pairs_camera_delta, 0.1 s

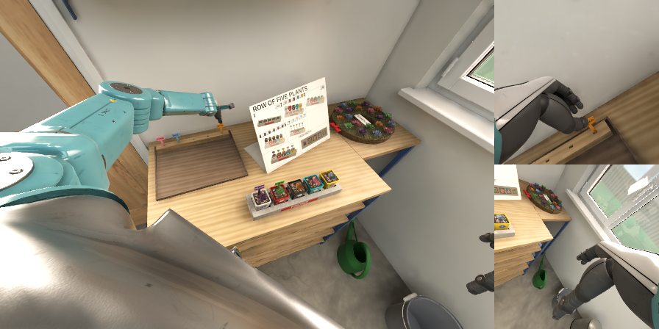R 429 177 322, 0 62 79, 77 -50 40, 96, tips 15 -12 123, 21 106 124, 4 106 125. L -132 -220 851, 18 43 88, 33 82 -47, 20, tips 15 -29 124, 21 -64 126, 4 -64 125. Base. Head 32 52. Camera 655, 0 -62 -78

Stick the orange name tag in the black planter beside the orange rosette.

R: position x=+0 y=+0 z=+0 thumb thumb_x=+0 thumb_y=+0 thumb_z=+0 index index_x=+0 index_y=+0 index_z=+0 | L: position x=+0 y=+7 z=+9 grip=-1 thumb thumb_x=+0 thumb_y=+0 thumb_z=+0 index index_x=+0 index_y=+0 index_z=+0 middle middle_x=+0 middle_y=+0 middle_z=+0 | base forward=+0 left=+0 turn_left=+0.0
